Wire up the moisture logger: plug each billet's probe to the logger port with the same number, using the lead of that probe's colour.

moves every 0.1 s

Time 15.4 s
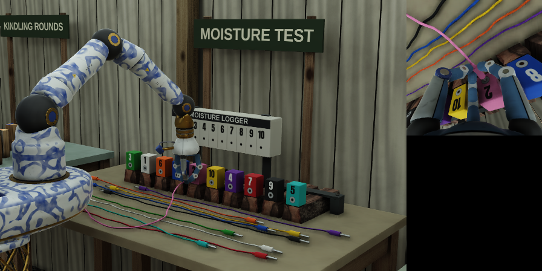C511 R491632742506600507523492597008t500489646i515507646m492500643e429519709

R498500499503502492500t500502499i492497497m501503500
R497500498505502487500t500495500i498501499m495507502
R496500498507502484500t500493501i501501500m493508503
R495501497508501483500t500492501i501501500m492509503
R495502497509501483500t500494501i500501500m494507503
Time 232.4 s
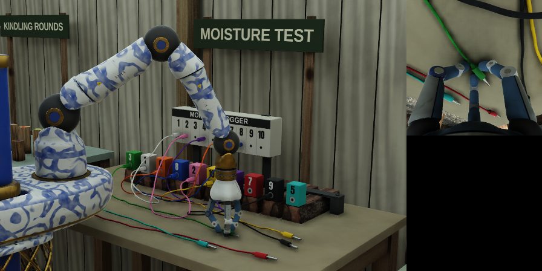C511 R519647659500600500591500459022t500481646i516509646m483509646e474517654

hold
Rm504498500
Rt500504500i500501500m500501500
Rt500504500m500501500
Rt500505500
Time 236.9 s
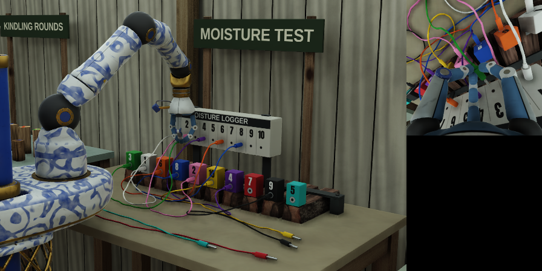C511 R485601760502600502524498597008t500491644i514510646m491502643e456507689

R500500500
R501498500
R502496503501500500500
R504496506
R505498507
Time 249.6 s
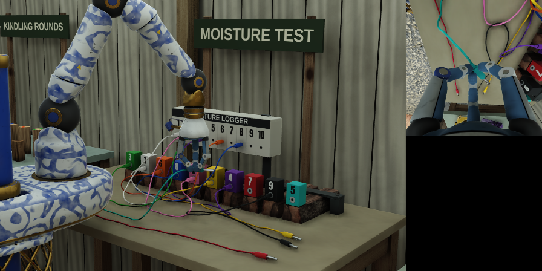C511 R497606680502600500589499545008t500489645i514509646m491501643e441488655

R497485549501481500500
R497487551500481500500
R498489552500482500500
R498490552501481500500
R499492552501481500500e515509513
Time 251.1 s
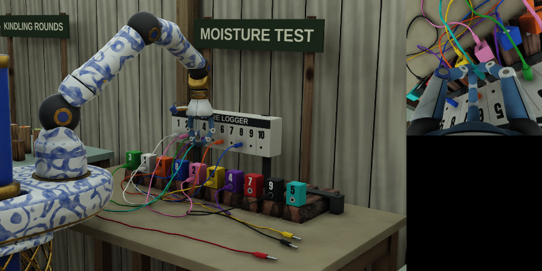C511 R501601747501600501524498597008t500489645i514509646m491501643e460507682

hold
R501500499501500500500
hold
hold
hold
R501497504501501499500
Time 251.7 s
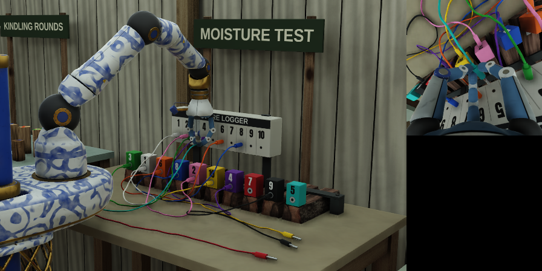C511 R501601747502600502524498597008t500489645i514509646m491501643e460507682

R503494507502502498500
R505495509502501498500
R506498508
R506500507
R505501506501500499500
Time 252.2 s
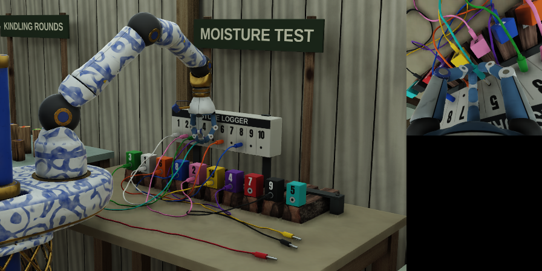C511 R503599750504600504525495597008t500489645i514509646m491501643e460508684

R504501505504500497500
R503500504507500495500
R503500504506500496500
R504500505i487490492m508500496
R506500507500500499500
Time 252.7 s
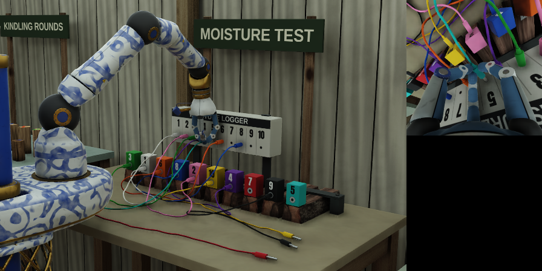C511 R506600753509599511525487596008t500489645i514508646m492501643e460507682

R506499507
R504499506m508502497
hold
R501499502
hold
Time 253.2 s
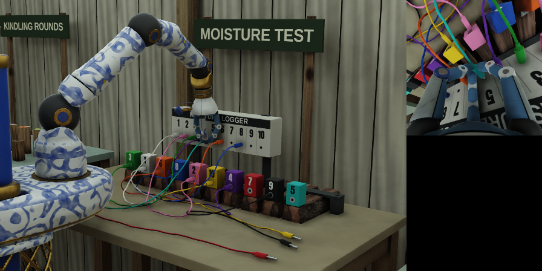C511 R507600755510599511525487596009t500488645i515507646m492500643e460508684

hold
R500500500504501498500t500506497i489494494m505501498
R498500498507501496500t500502499i496498498m502501499
R497499496511502494500t500499500i501500500m499500500e492484481
R496500496514503492500t500498500i501500500m499500500
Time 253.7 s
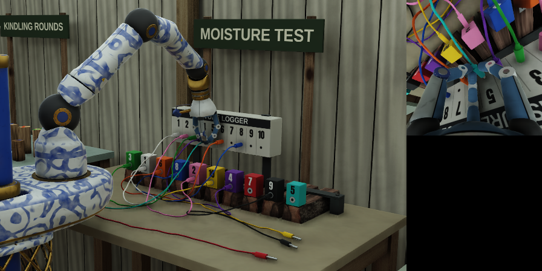C511 R507600754515597519525477594010t500488645i515508647m491501643e458504680

R496501495516503491500t500498500i501500500m498501500
R495501495516503491500t500498500
R496502495516503492500
R496502496516503492500
R496502496515504491500
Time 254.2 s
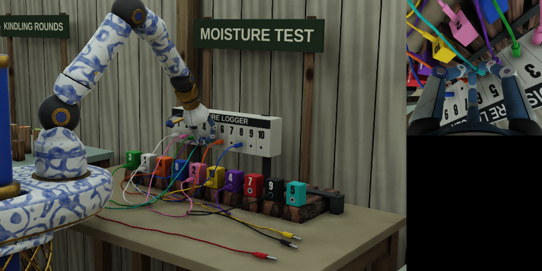C511 R505600753530586542525450583013t500485645i516509647m490501643e449495674

R495502497515503491500
R494501497516503491500m498502501
R496501496516503491500t500499501i499500500m498503502
R497500497516503491500m498504502
R498501497515503491500
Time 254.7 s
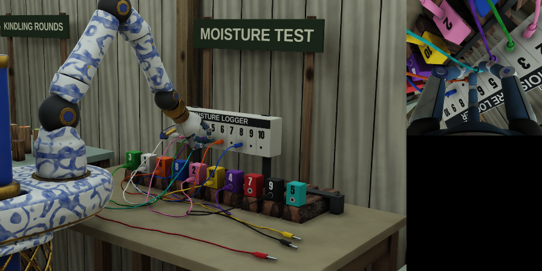C511 R503601751547562562518424562015t500484646i516508647m487504645e440493683

R499501498510503494500t500499500m498503501
Rt500498500m498503501
Rm498503501
Rt500499501
R500500500501500500500t500502501i497499500m501500501
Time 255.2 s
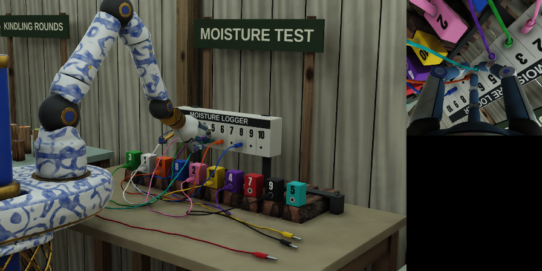C511 R503601751552554566516418555019t500482646i515508647m485508646e441495686

R499502499506501497500t500504501i495498500m503499501
R498503497512502493500t500505500m504498500
R497504496515503491500t500506500i495497500m505498500
R498503497515503491500t500502499i499499499m501499499
R500501501510502494500t500509496i489494494m511494494
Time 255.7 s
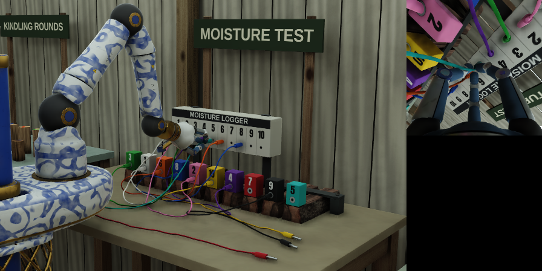C511 R502602749560533573507407536007t500489646i510506646m489506646e447501691

R504499505t500517491i479488486m521488486
R505498507t500522486i472484478m527484479
R507499509t500519488i476485481m522488483
R509500513t500515491i480488486m517491488
R512500516t500511495i485491491m512493493
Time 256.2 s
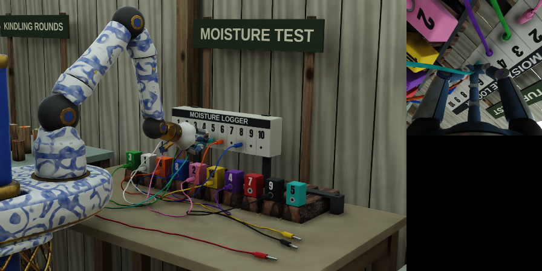C511 R504601752561531573506406534000t500492645i507505645m495503643e448503693

R514500517t500507497i490494494m507496496
R512499515t500503499i495497498m502499500
R512500515t500503499
R511500514i494498498m503500500
Rt500508496i493500499m504500499
R510502512t500510496i492500499m505500499
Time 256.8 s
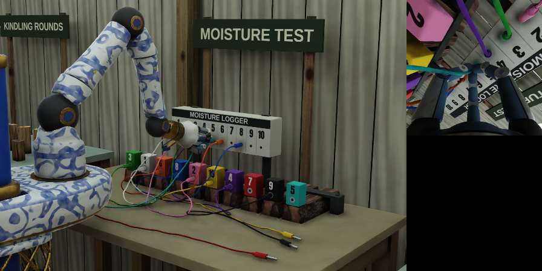C511 R506600754561531573506406535002t500487647i508500642m494500642e449504693

Rt500511495i491499498m506500498
Ri490499498m507499498
R509502510t500512495i490498498
R505502505t500508496i495501500m503502500
R500502498500500500500t500500498i503505503m496506503
R499500492498500502500t500494499i508509504m490509504
R499496486495500504500t500493500i509508503m489509504
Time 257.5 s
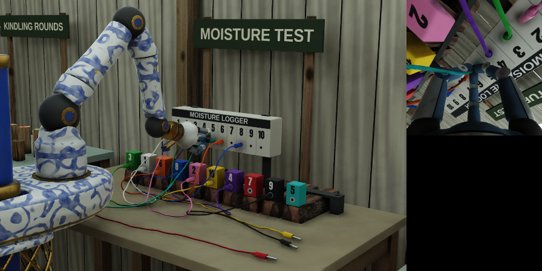C511 R506601753560532573507407535007t500487646i510504645m491504644e448503692

R499487483491500507500i508507502
R500480482487501510500i504503501m496502501
R499477478488505510500i501501500
R498480472491510508500
R501487465492513507500
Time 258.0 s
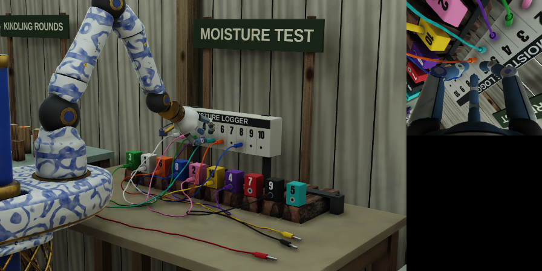C511 R505592741559553561523416549023t500481647i517510647m483509647e434489679

R505494458492515507500
R509500453492516508500
R511504452493517508500
R513507451494517509500
R514509451494517509500
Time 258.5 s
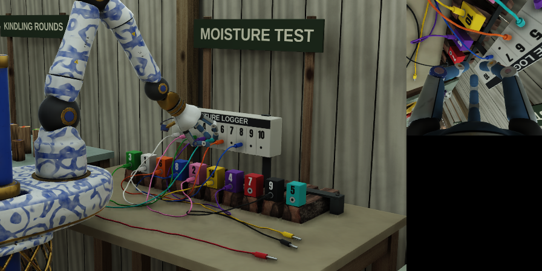C511 R509593717564568537549428549023t500481647i517510647m483509647e426485671

R516511449495517509500
R516512450496517510500
R517513449498517511500
R518513449498516511500
R518515449499515511500
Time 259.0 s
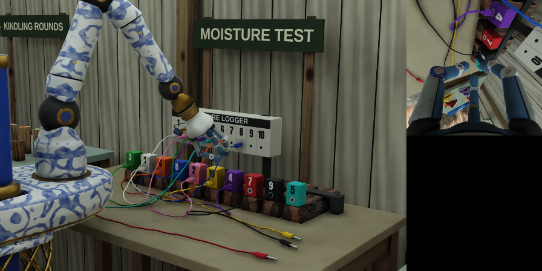C511 R517600690557581515574442534023t500481647i517510647m483509647e432485667

R517515450499514512500
R517515450500514512500
R518515450500513512500
R518516451500512512500
R518517451501512512500
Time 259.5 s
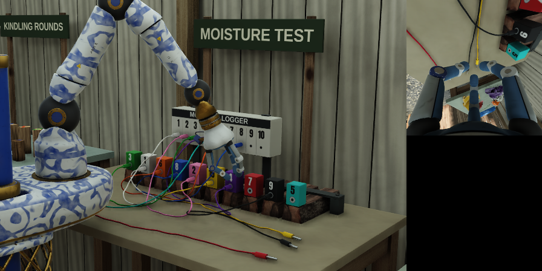C511 R526608663540592503591460514023t500481647i517510647m483509647e446491657

R518518451501512512500
R518518451501511512500
R518518452501510511500
R518519452501509511500
R518520451500509510500
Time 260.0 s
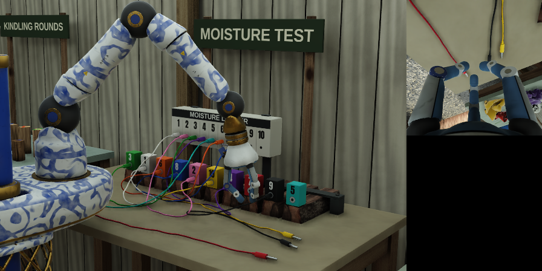C511 R534618637519598500598481495023t500481647i517510647m483509647e462503647

R518521452500508510500
R518522453501508510500
R518523455501507509500
R514521465500505506500
R509517476499503504500
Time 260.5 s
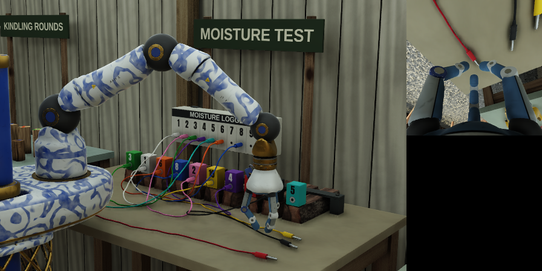C511 R543630614502600501598498482023t500481647i517510647m483509647e476523636

R505509488499502502500
R502503496
hold
hold
hold
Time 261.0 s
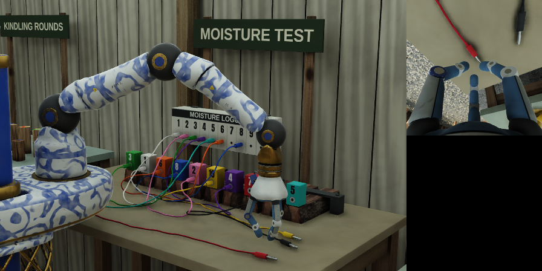C511 R544633611500600500598500480023t500481647i517510647m483509647e478528634

hold
hold
R501499500
hold
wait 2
R492505506
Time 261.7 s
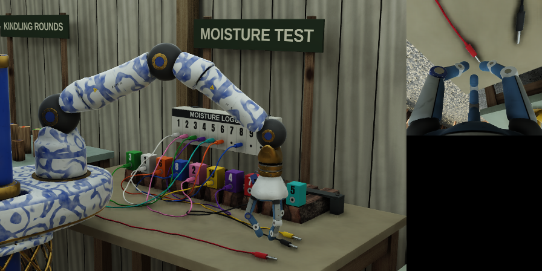C511 R544633611500600500598500481023t500481647i517510647m483509647e478528634

R484512511
R485520511
R490526508
R495526504
R497522502500499500500
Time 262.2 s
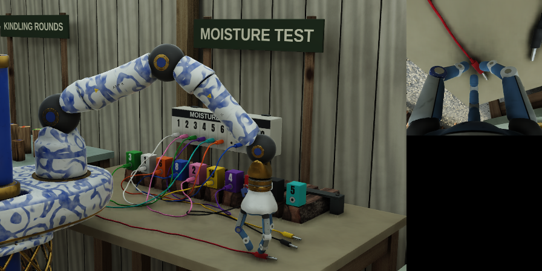C511 R538644615500600500598500481023t500481647i517510647m483509647e479528636

R499516500
R500511500
R500506500
hold
hold
Rt500505500i496498500m504498500
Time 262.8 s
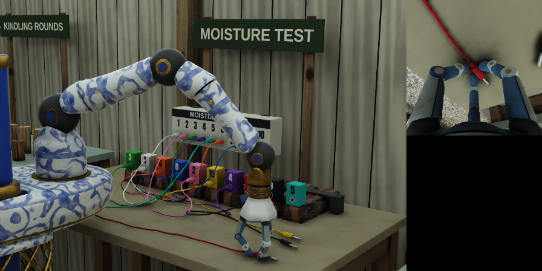C511 R538647615500600500598500481023t500481647i517510646m483509646e480531635

hold
Rm504498500
Rt500505500i501500500m501500500
Rt500503498i496498498m504498498
Rt500506496i491495495m509495495
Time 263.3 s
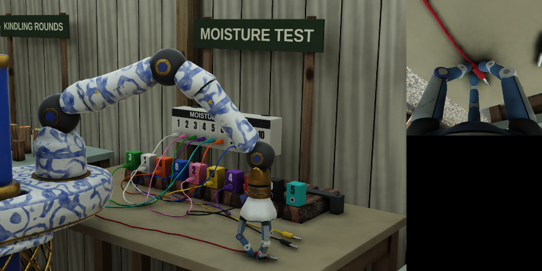C511 R538647615500600500598500481016t500486647i515509646m486508647e480531635

Rt500509495i485491492m514492492
Rm513494494
Ri487493494m510498496
Ri487492494m509498496
R499501499
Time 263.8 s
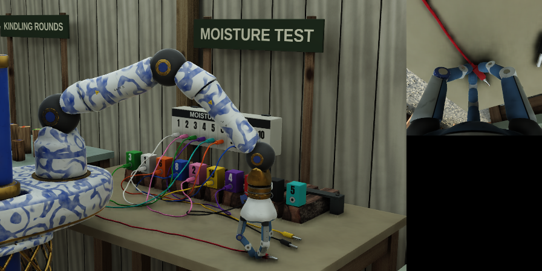C511 R538648615500600500598500481010t500488645i514509645m490502644e480531635

R499499499
R499494500500498500500
R499486501500495500500
R498476506500490500500
R497468512500485500500
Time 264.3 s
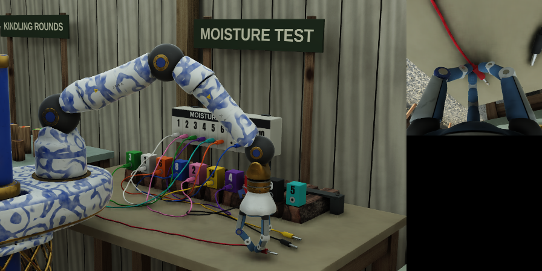C511 R538642616501600500599499489009t500488645i514509646m491501643e478527636

R495466520500482500500
R494468526500481500500
R492474531500481500500
R491479535500481501500i487490492m508500496
R491483538501481501500
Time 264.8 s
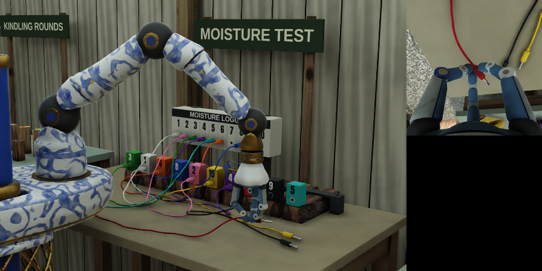C511 R534627630501600500597499523009t500488645i514509646m491501643e471513642

R492487539501481500500
R492490540500481500500
R492492541500482500500
R492494541500482500500
R492497541500481500500m507501497
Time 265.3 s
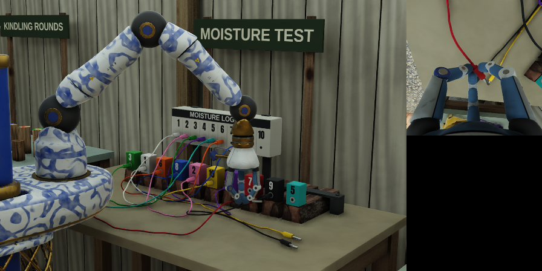C511 R530622649502600500586498551009t500488645i514509646m491501643e466507650

R493499541501481500500
R494501542501481500500
R494503541501481500500
R495505541500482500500
R497506541500482500500
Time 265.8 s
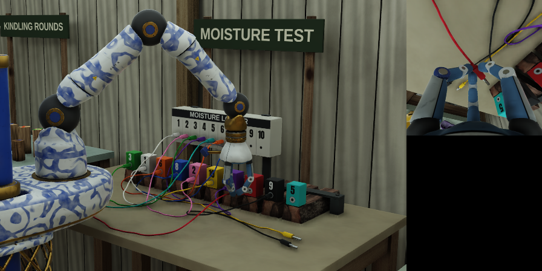C511 R527623673502600501561498579009t500488645i514509646m491501643e466507657

R498509541500481500500
R500512540501481500500i487489492m507502498
R503515539501481500500
R506516533500484499500
R507515524500487499500t500507497i486492493m509498496
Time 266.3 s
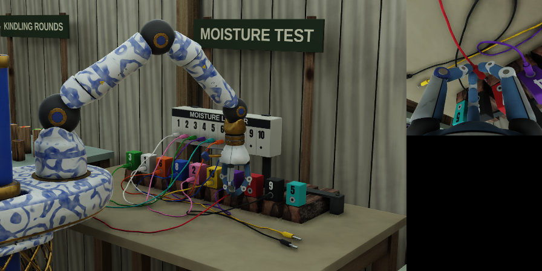C511 R528630694501600502531498595009t500488645i514509646m491502643e471514665

R505511513500492500500
R503505504501496500500
hold
hold
hold
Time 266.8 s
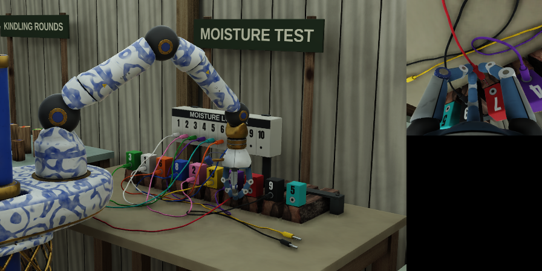C511 R529632697501600503523497597008t500489645i513509646m491501643e474517667

R503498504501499498500
R506496507502498497500
R507497508
R507499507
R506500507
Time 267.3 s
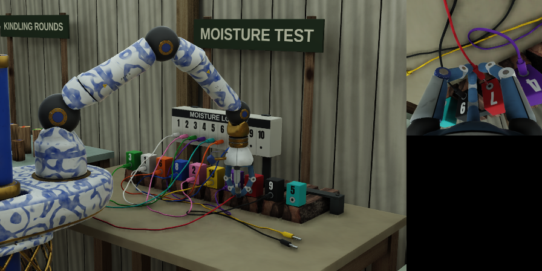C511 R532632700504600504522495597008t500489645i513509646m491501643e474517667

R506499507
R504500506502500499500
R503500505503500497500
R504500504
R505500505501500499500
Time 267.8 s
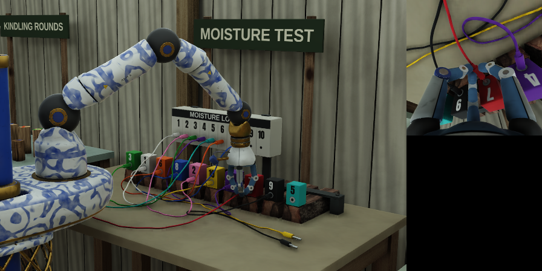C511 R534632703506600507522492597008t500489645i513510647m491501643e474519668

R506500507
R506500508
Rt500509496m508501497
hold
hold
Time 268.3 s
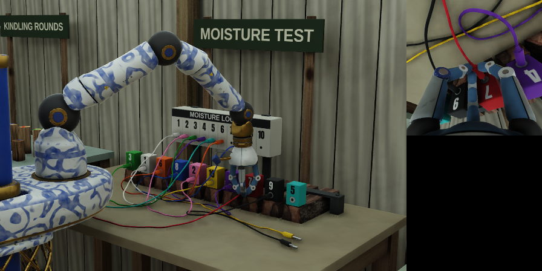C511 R536632705506600507522492597008t500488646i514508646m492500643e475520669

R500500501501500496500t500507497i489495495m505501498
R498500499502501492500t500502499i496498498m502500499
R497500498503501487500t500499500i501500500m499500500
R496500497505501484500t500498500i501500500m499500500
R496500497506501483500t500498500i501500500m498501500
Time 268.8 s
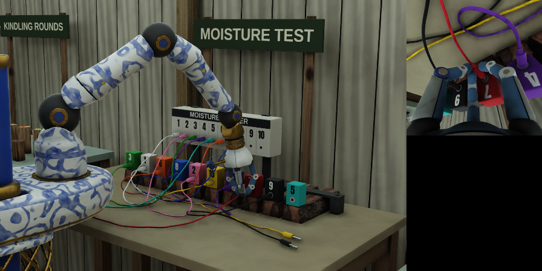C511 R535632704523597511521484596011t500487646i516509647m491500643e471514669

R495501497506501483500t500498500i501500499
R495501497507500483500t500498500
R495501497509499484500m499501500
R496501496511499485500
R497502496512498487500t500499500i499499500m498503501
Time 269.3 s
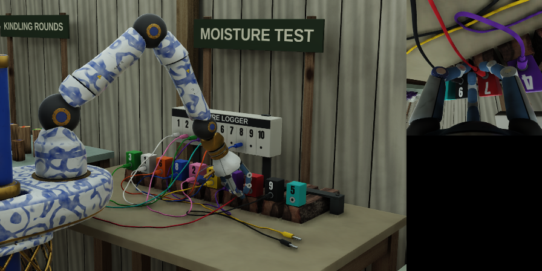C511 R534632703550583524514465593014t500484646i516509646m489501643e465509675

R497502496514498489500m497505502e509507491
R498502496515498490500t500498501m496506503e514510483
R497502496517498493500m497505502e517513475
R498502496518498495500e518516470
R498502497519498497500m499502501
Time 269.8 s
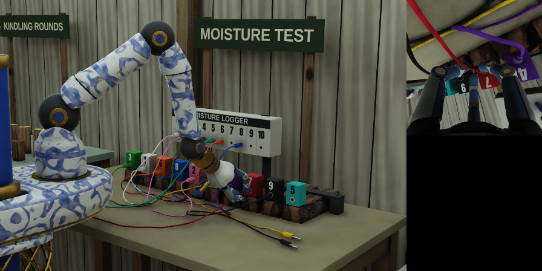C511 R533633701561565546504440580018t500482647i515509646m485507646e472514665

R498502497519499498500
R498502496519499500500
R499502497517499501500
R499501498511499501500
R500500499505500500500
